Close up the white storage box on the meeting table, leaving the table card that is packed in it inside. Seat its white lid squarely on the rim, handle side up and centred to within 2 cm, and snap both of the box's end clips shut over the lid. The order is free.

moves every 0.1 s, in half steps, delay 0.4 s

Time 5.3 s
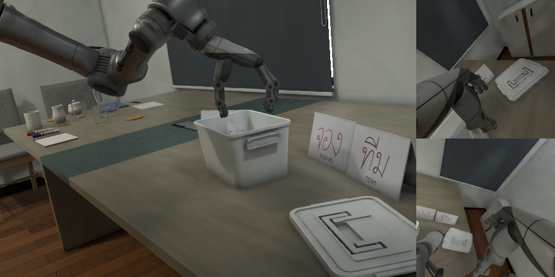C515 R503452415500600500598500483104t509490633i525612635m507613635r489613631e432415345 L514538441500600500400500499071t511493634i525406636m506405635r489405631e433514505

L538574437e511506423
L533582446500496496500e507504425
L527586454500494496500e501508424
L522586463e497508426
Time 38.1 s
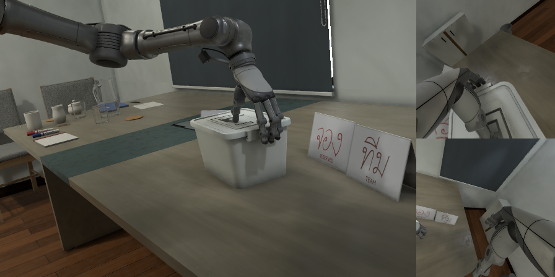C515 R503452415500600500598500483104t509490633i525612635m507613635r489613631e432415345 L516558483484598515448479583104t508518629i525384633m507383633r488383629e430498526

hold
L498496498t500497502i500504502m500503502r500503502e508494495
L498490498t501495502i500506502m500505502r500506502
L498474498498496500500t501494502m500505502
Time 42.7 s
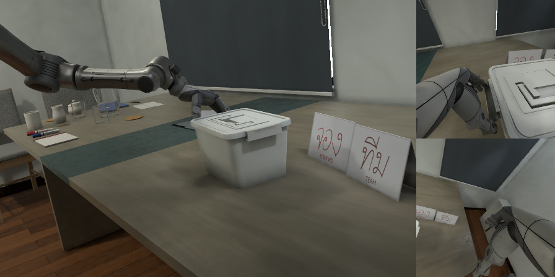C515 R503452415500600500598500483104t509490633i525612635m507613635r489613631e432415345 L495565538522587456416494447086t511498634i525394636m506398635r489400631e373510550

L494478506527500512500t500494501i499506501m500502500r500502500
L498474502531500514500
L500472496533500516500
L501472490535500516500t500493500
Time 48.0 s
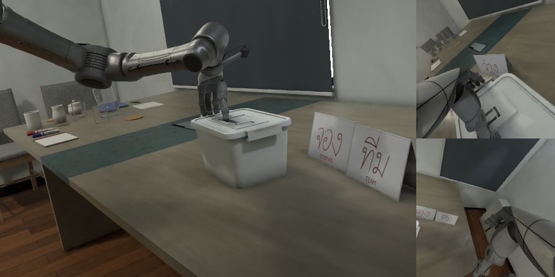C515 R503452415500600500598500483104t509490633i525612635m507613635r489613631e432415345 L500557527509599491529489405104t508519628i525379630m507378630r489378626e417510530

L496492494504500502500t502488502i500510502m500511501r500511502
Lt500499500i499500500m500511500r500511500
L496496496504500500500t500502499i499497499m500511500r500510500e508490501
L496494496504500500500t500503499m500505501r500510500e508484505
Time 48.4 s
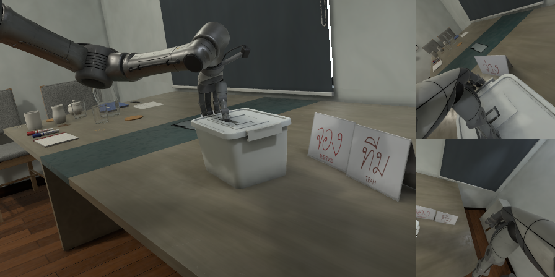C515 R503452415500600500598500483104t509490633i525612635m507613635r489613631e432415345 L500557527508599493530491405104t508513632i525385634m507386635r489385631e418510529

L496492496t500497501i500507502m500499501r500501500e510486503
L496494496502500502500t500489503i500510503m500498500r500499500e510490499
L498494498t500484503i500512503m500501500r501500500
Lt500486503m500504500r500503500
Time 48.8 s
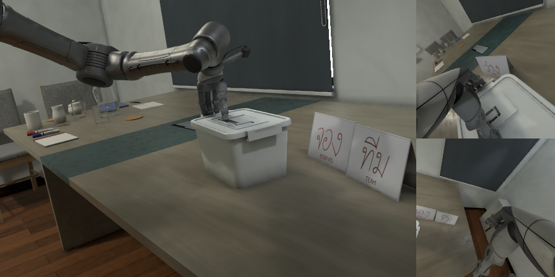C515 R503452415500600500598500483104t509490633i525612635m507613635r489613631e432415345 L499556526508600496530494405104t508513632i525387634m506398635r489398631e418509530

Lt500483504i500513501m500508500
Lt500483505
Lt500482504i500511500r500503500
Lt500481504i499508501m500504499r500503500
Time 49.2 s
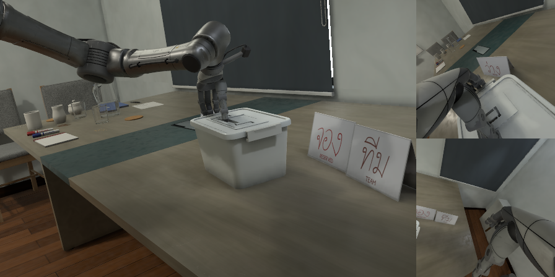C515 R503452415500600500598500483104t509490633i525612635m507613635r489613631e432415345 L499556526507600497530495405100t509511632i525392636m506397636r489398631e419507531

Lt500481504
Lt500482504r500503500
Lt500482504i500509501m500504500
Lt500490503i500505501m500502500r500502500
Lt500499500i500501500m500501500r500500501
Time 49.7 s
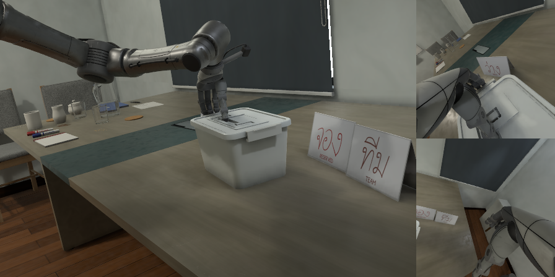C515 R503452415500600500598500483104t509490633i525612635m507613635r489613631e432415345 L499556526507600496530494405099t509512632i525394635m506399635r488399631e419507531

Lt500500499i500499500m500499500r500499500
Li500499500m500499500r500499500
Lt500500499i500499500m500498500r500498500
Lt500501500i500499500r500498500
Lt500501500i500499500m500498500
hold
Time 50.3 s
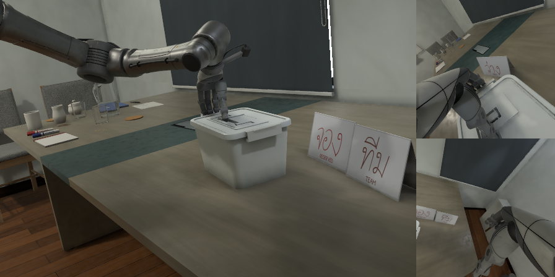C515 R503452415500600500598500483104t509490633i525612635m507613635r489613631e432415345 L499556526507600496530494405101t508514632i525394635m506399635r488399632e419507531

hold
hold
L497500492
L497506486502500500500
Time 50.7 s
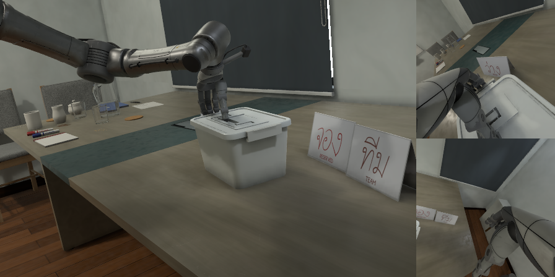C515 R503452415500600500598500483104t509490633i525612635m507613635r489613631e432415345 L499556526507600497530495405104t508515631i525391635m506397635r488396631e419507531

L497508490m500501500
L498508496
hold
Lt500499500i500501501
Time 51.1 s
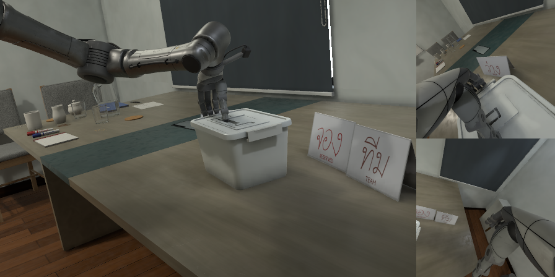C515 R503452415500600500598500483104t509490633i525612635m507613635r489613631e432415345 L499556526507600497530495405104t508515631i525391635m506395635r488396631e419507530

hold
hold
L498502496504500502500t500496502i500502501m500502500r500502500e510492497
L498502494508500501500t501493503m500505500r500505500e514486497
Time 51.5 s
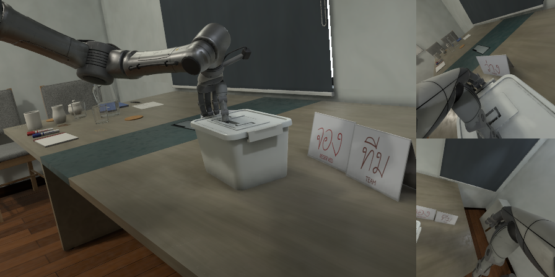C515 R503452415500600500598500483104t509490633i525612635m507613635r489613631e432415345 L499557525507600497530495405104t508516631i525390635m506396635r488396631e419508530

L498500494510500503500t501490503i500501500r500505500e516486495
L498500494510500503500t502487503m500499500r501500500e518484495
L498504496t502487502r500498500
Lt502485502i500499500
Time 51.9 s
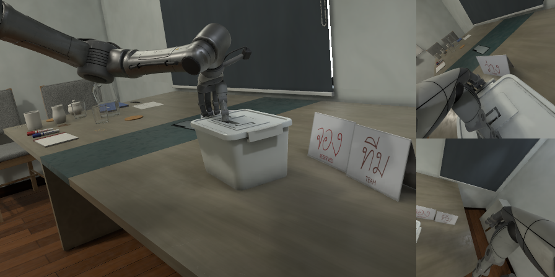C515 R503452415500600500598500483104t509490633i525612635m507613635r489613631e432415345 L499557525507600498530496405104t508515631i525390635m506397635r488397631e420507530

L496506500506500504500t503483502e512496493
Lt503483502m500500499r500501500e512496493
L496508502t501490502i500505501m500502500
L496508502t501477503i499514503m500508500r500504501
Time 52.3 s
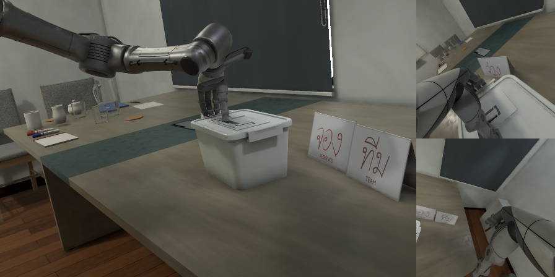C515 R503452415500600500598500483104t509490633i525612635m507613635r489613631e432415345 L500556524507600501530499405102t509511632i525391635m506396635r489397631e421504531

Lt502460501i499523503m500514500r500507501
Lt503446497i499527502m500516499r500508501
Lt503445497i499525502m500513499
Lt503445496m500513499
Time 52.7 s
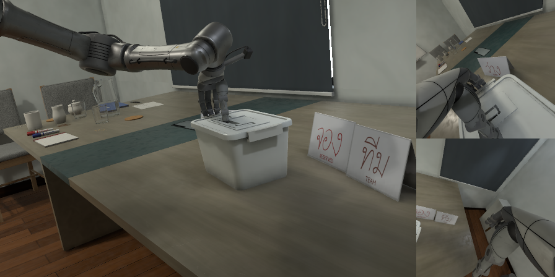C515 R503452415500600500598500483104t509490633i525612635m507613635r489613631e432415345 L500556524506600501530499405099t509508633i525391635m506394635r488396631e422503531

Lt503445497
Lt503446496i499525501
Lt503446496i499525502
Lt503446496
Lt503447496i499526501m500512499
Lt503447496
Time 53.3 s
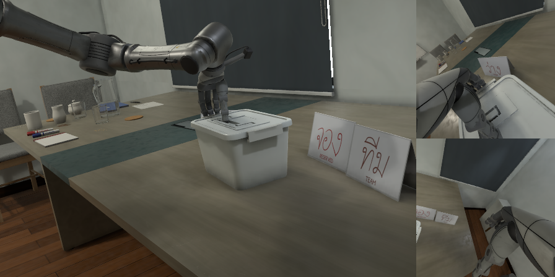C515 R503452415500600500598500483104t509490633i525612635m507613635r489613631e432415345 L500556524506600501531499405096t509507633i524394636m506397636r488398632e422503531

Lt503447496
Lt503447496
Lt503447496
Lt503447496
Lt503447496
Lt503447496
Lt503447496
Lt503447496
Lt503447496
Lt503447496
Lt503447496
Lt503447496
Lt503447496
Lt503447496
Lt503447496
Lt503447496
Lt503447496
Lt503447496
Lt503447496
Lt503447496
Lt503447496
Lt503447496
Lt503447496
Lt503447496
Lt503447496
Lt503447496
Lt503447496
Lt503447496
Lt503447496
Lt503447496
Lt503447496
Lt503447496
Lt503447496
Lt503447496
Lt503447496
Lt503447496
Lt503447496
Lt503447496
Lt503447496
Lt502462500i499518502m500509500r500504500
L498506496504502502500t500489502i500505501m500503500r500501500
L499504492498502500500t500501500i500499500m500499500r500499500
hold
L498502496502500500500t500501500m500499500r500499500
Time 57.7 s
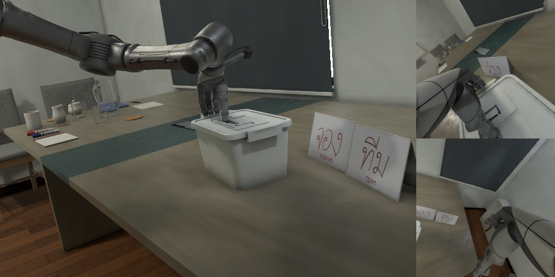C515 R503452415500600500598500483104t509490633i525612635m507613635r489613631e432415345 L500556524506600500531498405092t509505633i524395636m506399636r488399632e422503531

L498500496i500500501m500499500r500498500
Lt500502500i500498500m500497500r500496500
Lt499507498i500493498m500491500r500491500
Lt499511496i500487494m500486497r500486497
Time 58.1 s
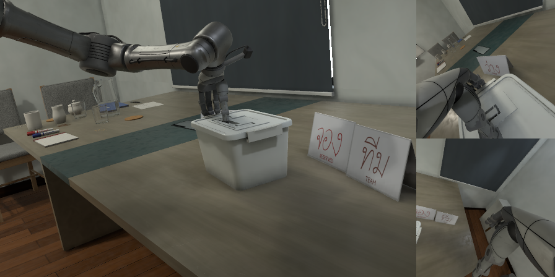C515 R503452415500600500598500483104t509490633i525612635m507613635r489613631e432415345 L500556523507600498530496405096t509508633i524393636m506397636r488398632e422503531

Lt499511495i501483492m500489497
Lt499508496i501489495
Lt500499500i500502501m500501501r500501501
L496500500494500496500t501494503i500505502
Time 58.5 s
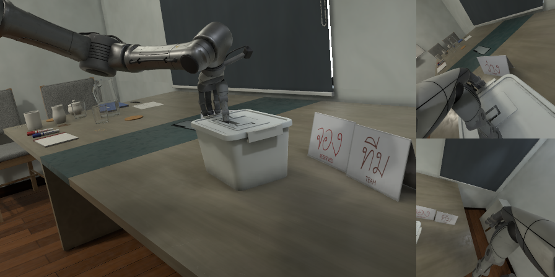C515 R503452415500600500598500483104t509490633i525612635m507613635r489613631e432415345 L500556523507600499531497405104t509511632i524390635m507391636r488391632e422503531

L496504502486502495500t501493503i500504501
L496506504484502495500t501495502
L496506502484500495500
L498504500488500497500t500498501
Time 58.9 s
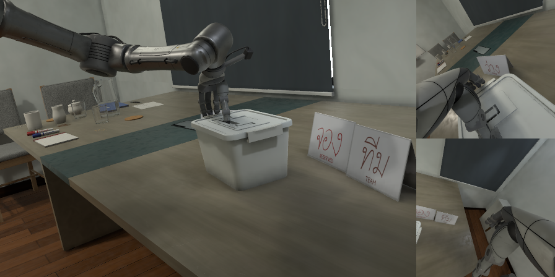C515 R503452415500600500598500483104t509490633i525612635m507613635r489613631e432415345 L500557523507600498530496405104t508519629i525383633m507383634r488383630e422503531

L498502500492500497500
hold
Lt500498501
hold
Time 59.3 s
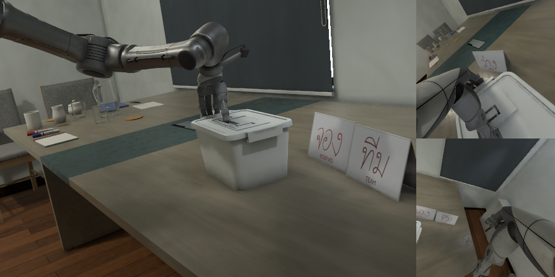C515 R503452415500600500598500483104t509490633i525612635m507613635r489613631e432415345 L500558523510598486529484406104t508513631i525386633m507385634r488385631e418504534

hold
L496498500500500500500t500497501i500501501m500503501r500503501
L494498502t501495502i500504502m500506501r500507501
L494496502498500500500t500499501i500508502m500509501r500510500
L494496502i500511501m500510500r500511500
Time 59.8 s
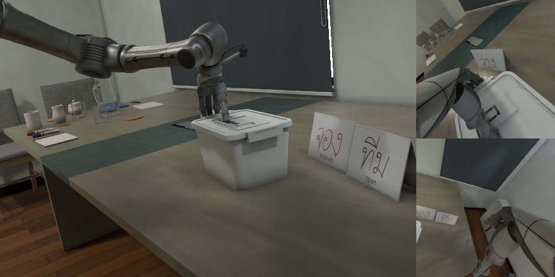C515 R503452415500600500598500483104t509490633i525612635m507613635r489613631e432415345 L500558523512598484529481406104t509512632i525385633m507385634r488385631e417504535

L494498502i500503501m500511500r500510500
L494498502i500496500m500511500r500506500
Lt501490502i500502500m500499500r500501500
Lt501474504i500514501m500500501
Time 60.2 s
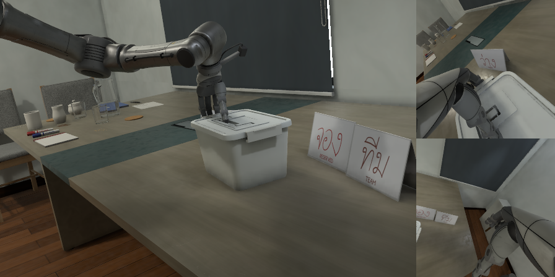C515 R503452415500600500598500483104t509490633i525612635m507613635r489613631e432415345 L500558524512598483529480406103t509511633i525391636m506392635r488394631e416504535

L498496498498500498500t502456504i499524502m500505500
Lt503445500i499529500m500512499e504494502
L496496500t502448500m500514499r500509500
Lt502450498i498527500
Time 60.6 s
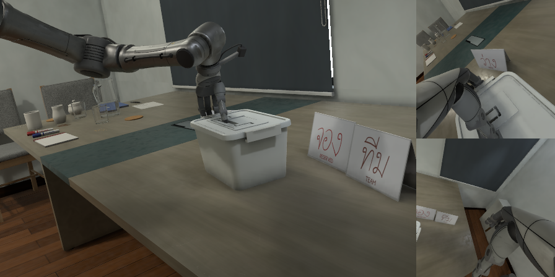C515 R503452415500600500598500483104t509490633i525612635m507613635r489613631e432415345 L499558525512598483529480407100t509512632i525392636m506399635r488400631e416504536

Lt502450498
Lt502450498i498526501r500510501
Lt502450498
Lt501450498
